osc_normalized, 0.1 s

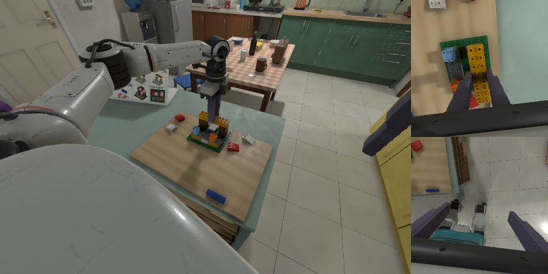R 363 -84 370, 0 0 -100, 0 -100 0, 128. L 547 373 97, 0 0 -100, 98 21 0, 31. Base. Head 41 45. Camera 131 53 512, 53 46 -71, 66 -75 0

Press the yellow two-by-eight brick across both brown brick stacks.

[0.000, 0.000, 0.000, 0.000, 0.000, 0.000, -1.00, 0.004, -0.004, -0.025, 0.000, 0.000, 0.000, 0.69, 0.000, 0.000, 0.000, 0.000, 0.000]
